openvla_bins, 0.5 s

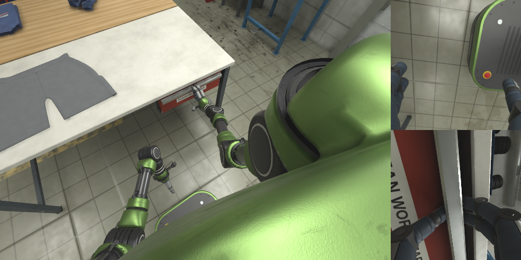R -9 -251 1033, -52 -85 13, 14 -24 -96, 11, tips 0 -15 144, 12 13 145, -12 13 144. L -162 264 926, 0 47 88, 56 73 -39, 126, tips 0 75 145, 12 -74 147, -12 -74 147. Base. Head -34 62. Camera 1543, 0 -46 -89

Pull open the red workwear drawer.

139 144 119 128 128 128 0 128 128 128 128 128 128 128 128 128 128 128 128 128 128 128 255 128 128 128 128 128 128 128 128 128 128 128 128 128 128
